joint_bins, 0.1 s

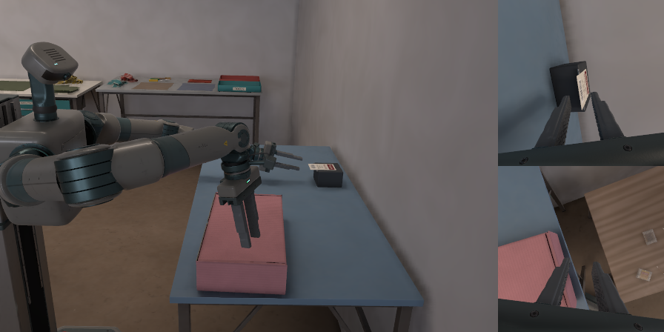R joints 118 47 -109 100 99 -82 -102, 651 -301 213, 20 -2 -98, -46 -88 -8, 39. L joints 64 59 -75 65 -19 -6 12, 882 594 89, 98 1 -20, 20 0 98, 37. Torso joints 612. Base. Camera 620 -1260 752, 2 94 -34, 100 -1 3

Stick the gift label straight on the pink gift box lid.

128 128 128 128 128 128 128 78 128 128 129 127 128 128 128 73 128 128 128 128
